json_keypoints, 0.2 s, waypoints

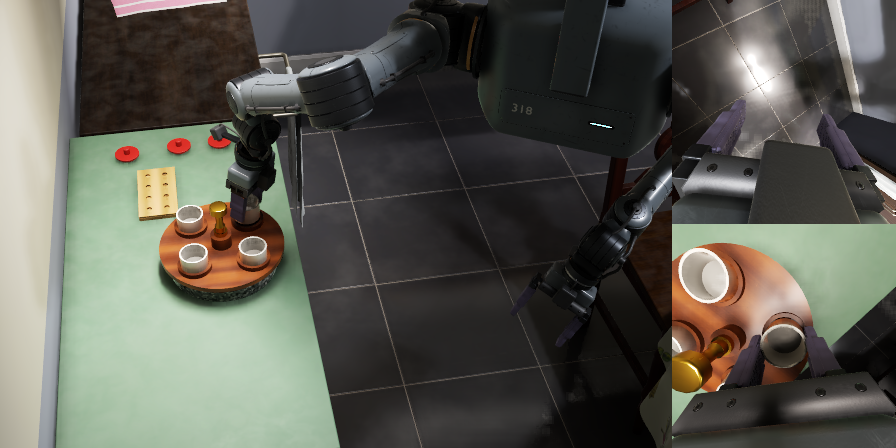R 207 -554 954, -3 -17 -98, -99 15 0, 51. L 161 34 789, 26 -38 -89, -15 -92 35, 94. Base. Camera 1464 86 2193, -69 -25 -68, -34 94 0
{"right": {"points": [210.0, -532.9, 1072.7, 242.0, -559.1, 954.5, 171.9, -548.2, 954.4]}, "left": {"points": [129.7, 80.0, 895.1, 152.6, -18.6, 809.1, 170.0, 86.6, 768.7]}, "base": [0.0, 0.0, 0.000]}

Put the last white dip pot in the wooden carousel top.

{"right": {"points": [209.9, -532.9, 1065.6, 239.1, -558.6, 947.6, 174.9, -548.7, 947.4]}, "left": {"points": [129.9, 80.2, 895.1, 152.9, -18.3, 809.0, 170.3, 86.9, 768.7]}}
